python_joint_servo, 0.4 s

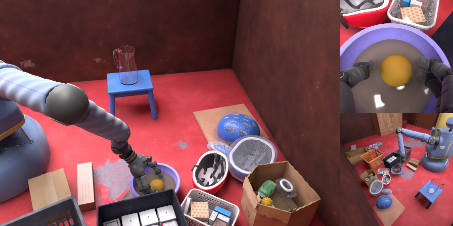R joints 23 109 -74 124 -31 -47 -102, 342 -827 113, 23 -56 -79, -93 -38 0, 88, tips 0 -56 177, 15 55 178, -15 54 178. Torso joints 9. Camera -391 -1457 1293, 63 47 -62, 59 -80 -1
arm.servo_j([0.401, 1.898, -1.295, 2.170, -0.549, -0.823, -1.775])
arm.gripper.move(0.088)
arm.move_thumb(0.000, -0.056, 0.177)
arm.move_index(0.015, 0.055, 0.178)
arm.move_middle(-0.015, 0.054, 0.178)
torso.move(0.009)

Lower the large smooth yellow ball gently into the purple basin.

arm.servo_j([0.448, 1.976, -1.252, 2.231, -0.653, -0.775, -1.722])
arm.move_thumb(0.000, -0.057, 0.176)
arm.move_middle(-0.015, 0.055, 0.178)
torso.move(0.010)
